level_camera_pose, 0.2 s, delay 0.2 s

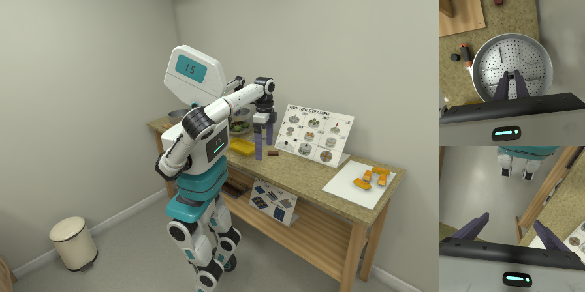R 141 482 891, 0 100 0, 45 0 89, 128. L 78 651 1829, -13 98 15, 75 0 66, 17. Base. Camera 800, -4 45 89, 100 9 0
R535621473500600500545500589128 L519663707487598515575500566017 B500500500

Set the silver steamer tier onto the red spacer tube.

L519672707487598515575499567000
